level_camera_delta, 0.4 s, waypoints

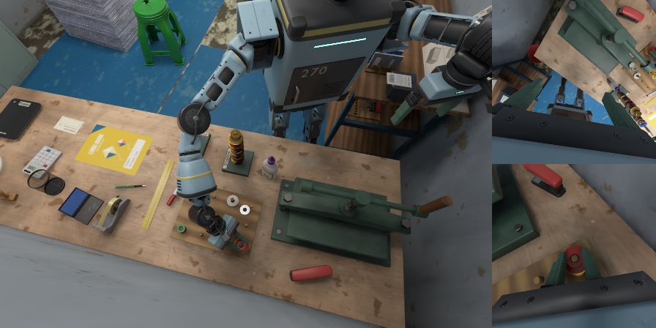R -32 942 110, 60 71 -37, -53 0 -85, 28. L 415 489 358, 0 100 0, -98 0 -20, 110. Base. Camera 985, -1 91 42, 100 1 0

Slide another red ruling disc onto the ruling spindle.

R493431517500500500493 L500500499 B500500501
